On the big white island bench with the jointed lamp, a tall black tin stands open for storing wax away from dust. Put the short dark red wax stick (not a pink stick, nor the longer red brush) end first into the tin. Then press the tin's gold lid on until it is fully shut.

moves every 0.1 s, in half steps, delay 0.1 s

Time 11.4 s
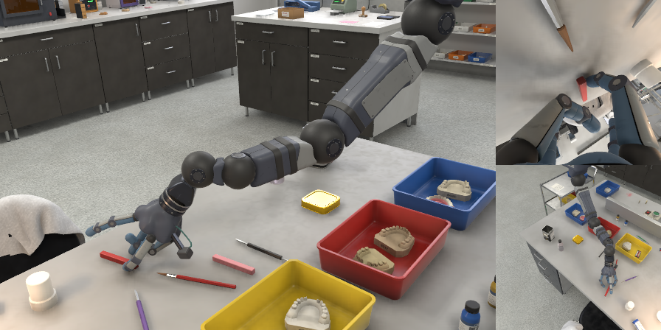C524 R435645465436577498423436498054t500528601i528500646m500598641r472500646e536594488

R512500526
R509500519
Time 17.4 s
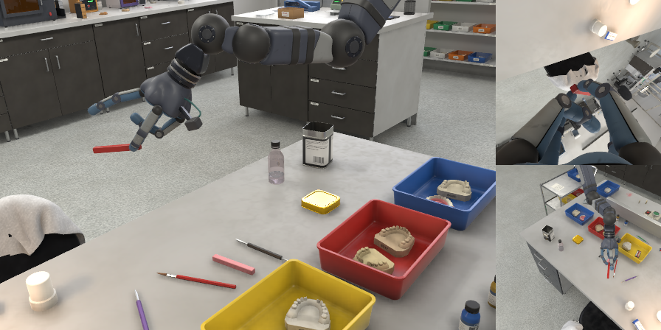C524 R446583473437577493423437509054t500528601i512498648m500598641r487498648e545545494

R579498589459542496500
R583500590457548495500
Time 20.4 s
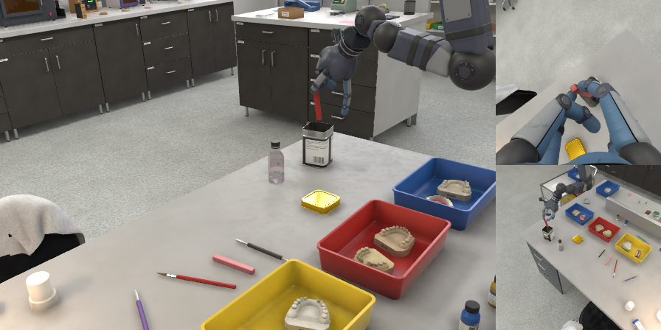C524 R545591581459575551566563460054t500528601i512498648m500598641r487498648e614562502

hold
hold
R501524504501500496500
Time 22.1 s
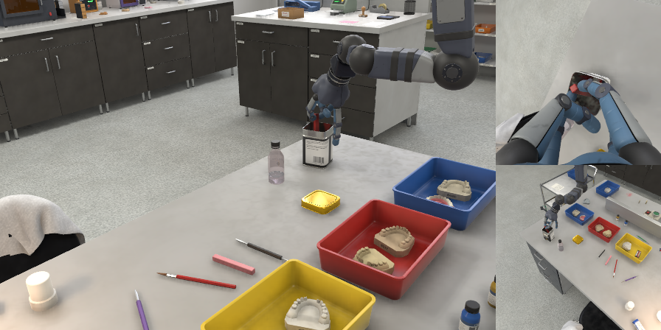C524 R546613583475583550537556426054t500528601i512498648m500598641r487498648e609565512

R500530500503508493500
R502524500503502493500
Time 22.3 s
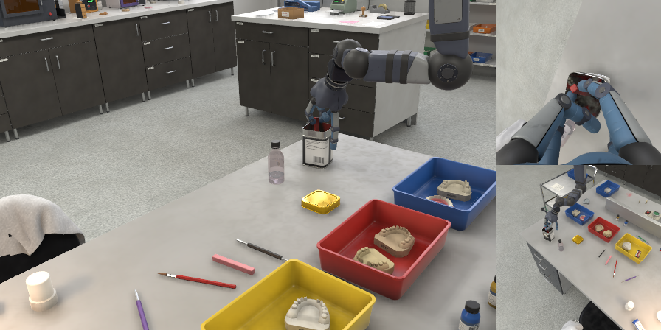C524 R545616583479583551532555423054t500528601i512498648m500598641r487498648e606565514

R500516500503498493500
R498508500
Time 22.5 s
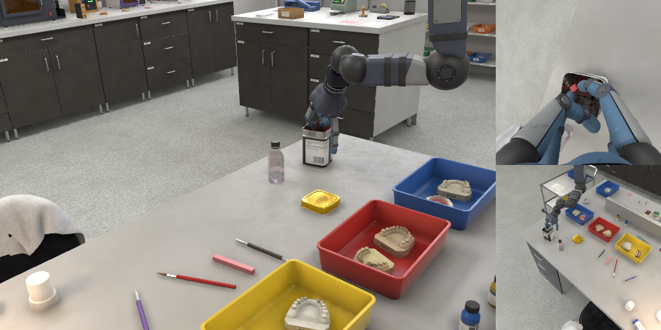C524 R546619583482583552533555423054t500528601i512498648m500598641r487498648e606565515

hold
hold
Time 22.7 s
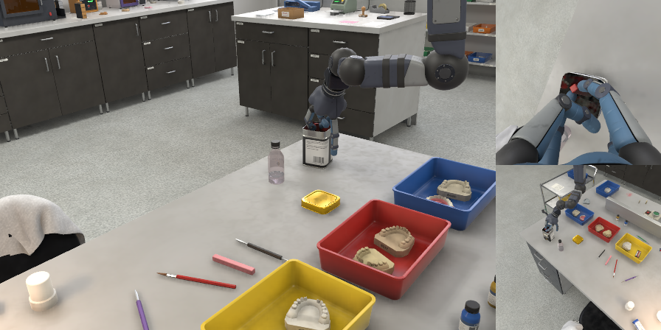C524 R546620583483583553535555424054t500528601i512498648m500598641r487498648e605565515

hold
Ri505500500r497500500
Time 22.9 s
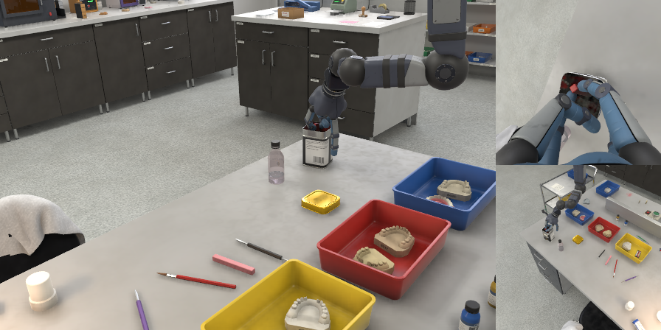C524 R546620583483583553535555424054t500528601i512498648m500598641r487498648e606565515

Ri507500500r496500500
Rr494500500
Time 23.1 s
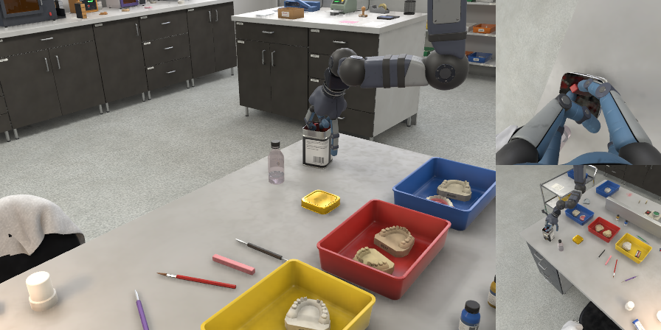C524 R546620583483583553535555424054t500528601i513498648m500598641r486498648e606565515

Ri505500500r497500500
Ri501501499r499501499
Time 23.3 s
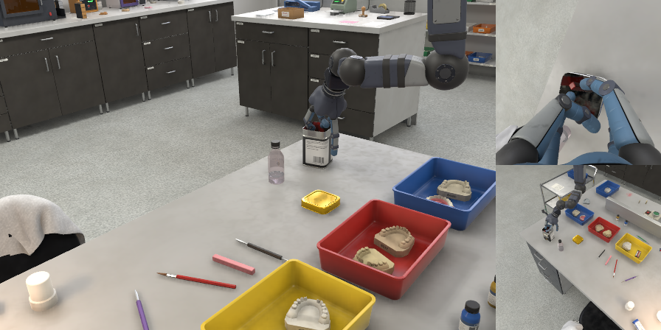C524 R546620583483583553535555424054t500528601i517498648m500598641r483498648e606565515

Ri500502499r500502499
Ri499502499r500502499
hold
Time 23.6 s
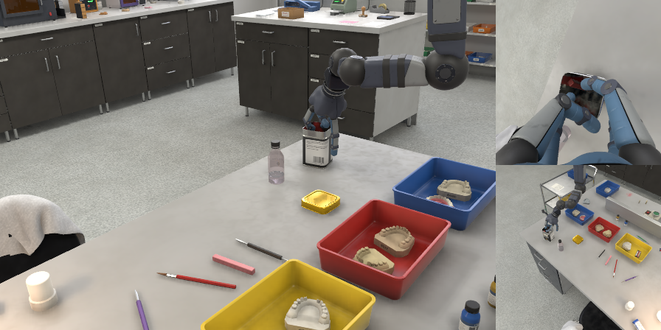C524 R546620583483583553535555424054t500528601i518499647m500598641r483499647e606565515

hold
hold
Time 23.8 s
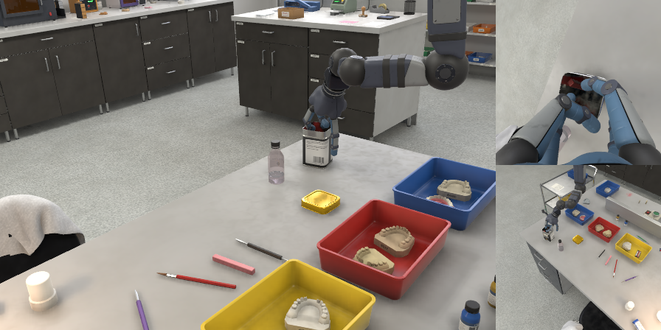C524 R546620583483583553535555424054t500528601i517500647m500598641r483500647e606565515

R500484500495504507500
R500466500490510514500
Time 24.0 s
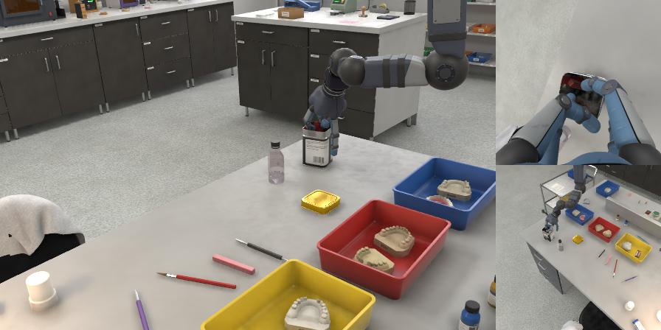C524 R546620583482583552534555424054t500528601i517500647m500598641r483500647e606565515

R502444498483514523500
R501430494480514529500
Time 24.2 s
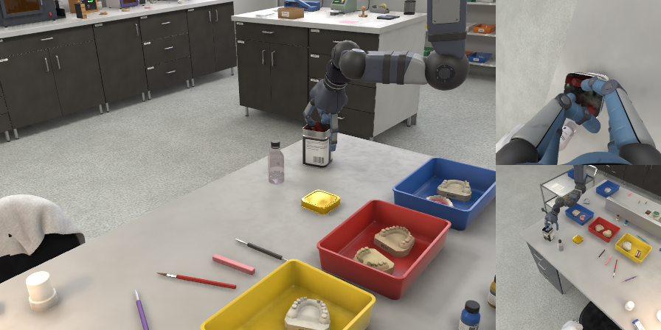C524 R546613583477585548524553418054t500528601i517500647m500598641r483500647e605565514

R502430490482512529500
R500440486486506525500
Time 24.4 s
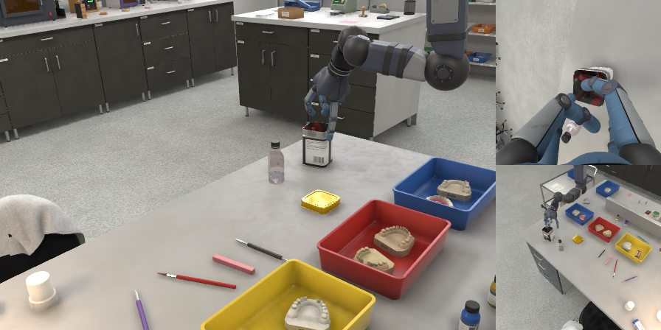C524 R546607582471585544516550415054t500528601i517500647m500598641r483500647e605565514

R498466490492502513500
R499490496
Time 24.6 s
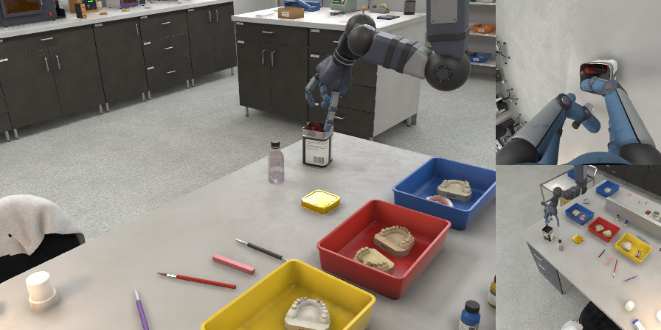C524 R545601580465584541511547412054t500528601i517500647m500598641r483500647e605565513

hold
hold
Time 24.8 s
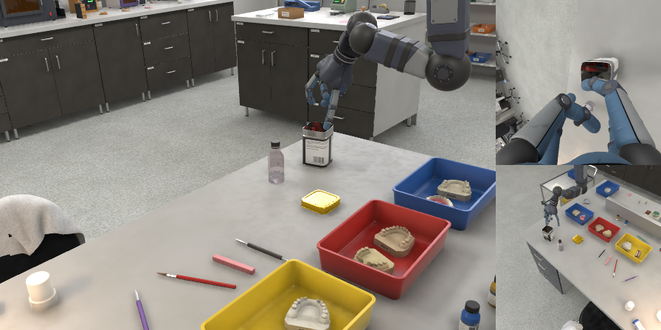C524 R545601580464584540510547412054t500528601i517500647m500598641r483500647e606565512

R498496484505486495500t500489517i509500499m500467510r491500499
R497492466509472493500t500457540i513500499m500436508r487500499
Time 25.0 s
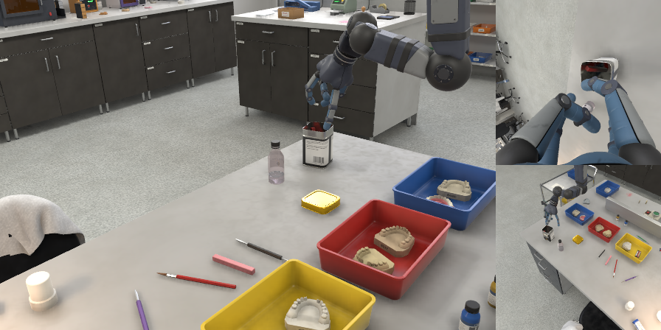C524 R545600580464584541512547413053t500528601i518500647m500597641r483500647e606565512

R497502456514462488500t500445541i515500500m500441504r485500500
R495512454517454481500t500453526i514500500m500466497r486500500e541490504
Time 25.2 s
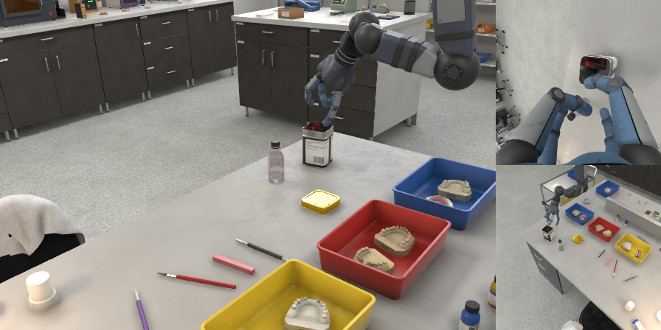C524 R545600575463584540524550417036t500506629i525500646m500558651r475500646e609564511

R495518454521450479500t500468509i513500500m500493496r487500500e546490509
R495520456523450480500t500480502i512500500m500505498r487500500e556486505
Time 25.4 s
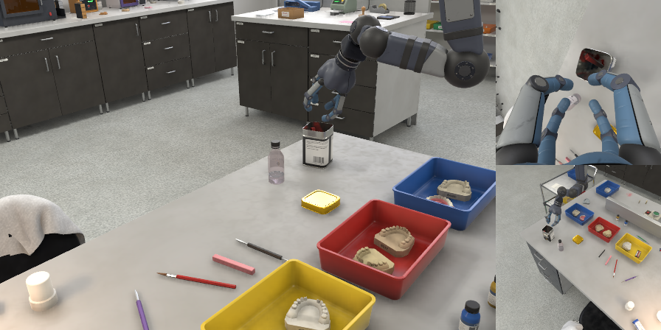C524 R544602570462584539543553427047t500474644i533500646m500537647r467500646e614563511

R497522454521448480500t500484501i512500500m500510499r488500500e557484503
R494522450517446481500t500486501i512500500m500512500r488500500
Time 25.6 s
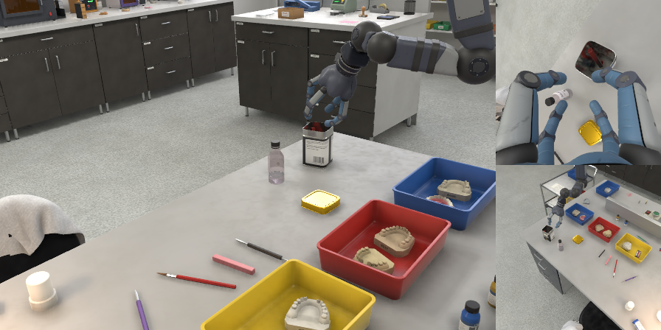C524 R544604566461584539560555441063t500462646i540500646m500541646r459500646e620562512

R494526448513446480500t500486501i512500500m500512500r488500500
R494530446509444478500t500487500i513500500m500512500r488500500
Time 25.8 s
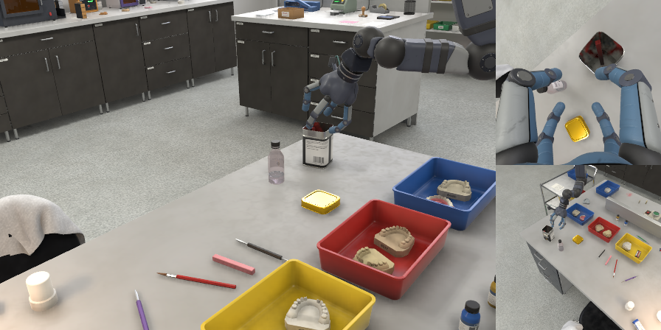C524 R543607560460584536574553459078t500453646i547500646m500548646r453500646e625560513

R493532442505444479500t500487500i513500500m500512500r488500500
R493532440503444477500t500488500i512500500m500512500r488500500
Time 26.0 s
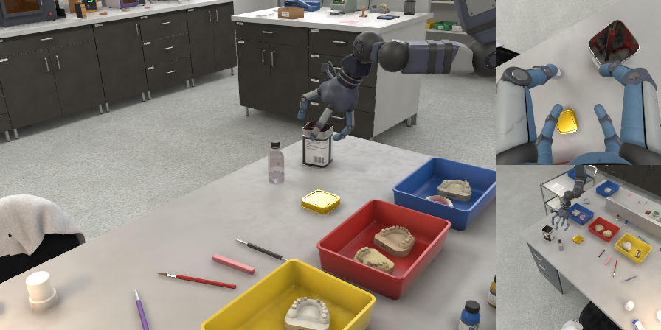C524 R543611555460587530585547477093t500445646i555500647m500554646r446500647e627559514

R495532442501446478500t500491500i509500500m500510500r490500500
R491532443499446478500m500506500
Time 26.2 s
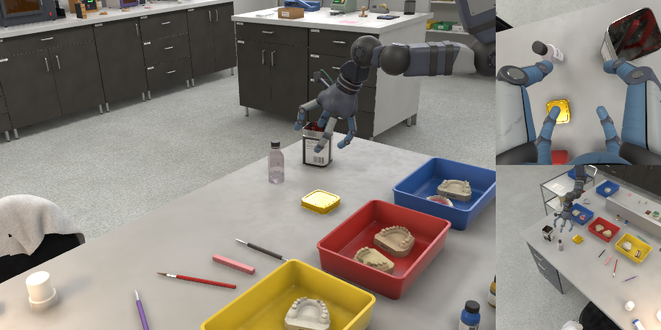C524 R542615548462590523592539497108t500437647i562500647m500562647r439500647e628559514

R493536440498444476500
R491534441498444476500
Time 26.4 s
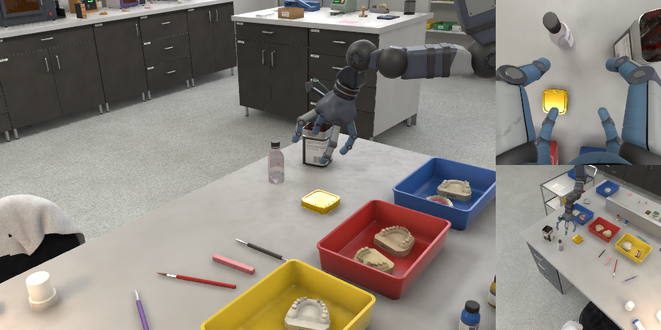C524 R542619542467593516594531516115t500435646i565500647m500565647r435500647e627559514

R491534441499444478500
R491534441499444480500
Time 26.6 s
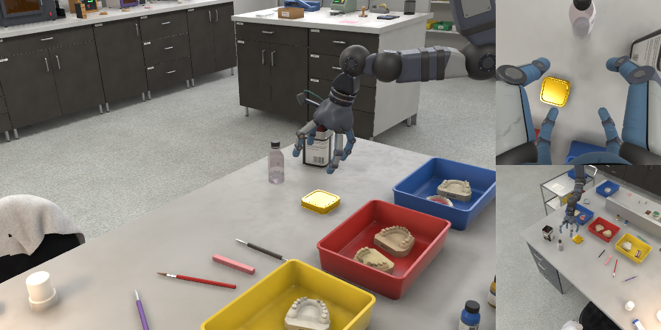C524 R541623536472596510591523535115t500434646i565500647m500565647r434500647e624561514

R491534443499448482500
R492532447499454484500
